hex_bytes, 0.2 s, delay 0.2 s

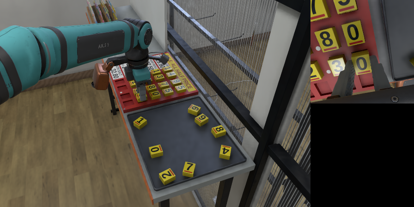R -74 566 713, 0 100 -1, 31 -1 -95, 27. Camera 606, -3 65 76, 100 4 0

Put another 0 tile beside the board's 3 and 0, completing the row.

8087FD82C7FC7F87E5FFE
